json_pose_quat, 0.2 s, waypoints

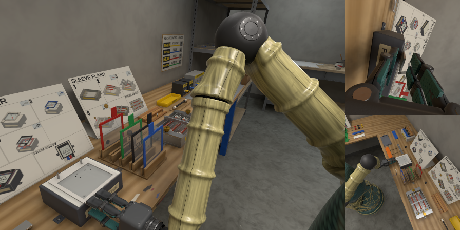R 613 226 933, 97 25 0, 0 0 100, 28. Base. Camera 241 396 1364, 59 -70 -41, -75 -66 6
{"arm": {"position": [0.613, 0.226, 0.933], "rotation": [0.433, 0.435, 0.558, 0.559], "gripper": 0.028}, "base": [0.000, 0.000, 0.000]}

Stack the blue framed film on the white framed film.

{"arm": {"position": [0.583, 0.216, 0.952], "rotation": [0.425, 0.458, 0.571, 0.533], "gripper": 0.034}}
